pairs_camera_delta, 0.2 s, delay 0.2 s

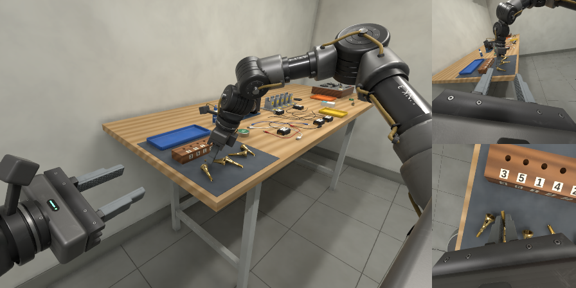R -16 47 711, -36 80 48, 30 -39 87, 8. L -147 64 364, 54 -25 80, 72 62 -29, 46. Camera 373, 3 -91 -42

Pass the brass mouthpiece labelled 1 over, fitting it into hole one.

R: position x=+6 y=-61 z=-28 rotation rx=-3.1 ry=+1.9 rz=+2.0 grip=-8 | L: position x=+12 y=-19 z=+31 rotation rx=+2.8 ry=+0.0 rz=+4.8
